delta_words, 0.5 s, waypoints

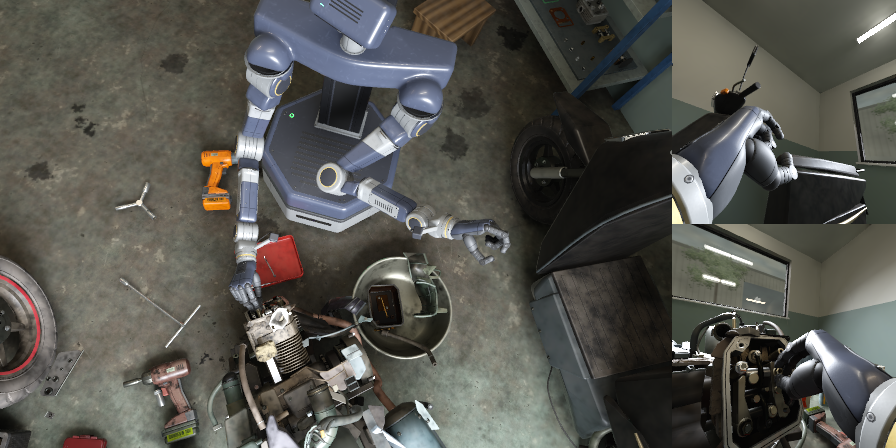R -82 1301 250, 39 43 -81, -35 -75 -56, 3, tips 14 37 124, 24 57 125, 6 52 124, -9 40 59, -21 40 54. L 511 964 315, 57 -4 -82, -40 86 -32, 12, tips 18 -28 106, 17 -66 108, 6 -43 74, -10 -40 66, -22 -39 60. Base. Camera 1641, 10 92 37, 99 -11 0

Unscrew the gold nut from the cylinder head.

R right 1 up 1 near 1 tipnear 19 ccw 20 tipleft 39 close 3t503513496i498491497m500496498r499501498l500501498 L right 0 open 1t500500500i500500500m500499499r500500500l500500500 B500500500
